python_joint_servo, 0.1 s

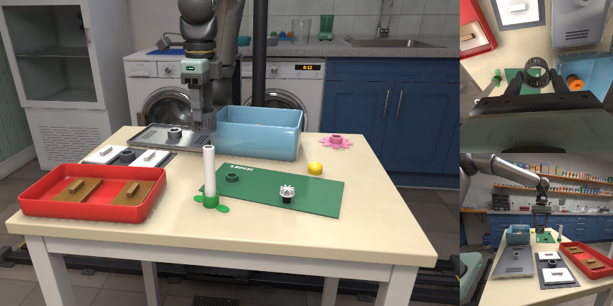R joints -46 19 -49 94 15 74 93, 518 59 134, -1 0 -100, -99 15 1, 57. Torso joints 320. Camera 1230 224 360, -90 -13 -41, -14 99 -1
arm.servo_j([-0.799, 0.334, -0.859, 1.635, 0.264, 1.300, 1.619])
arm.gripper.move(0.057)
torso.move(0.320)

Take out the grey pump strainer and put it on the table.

arm.servo_j([-0.753, 0.408, -0.859, 1.691, 0.332, 1.194, 1.649])
arm.gripper.move(0.047)
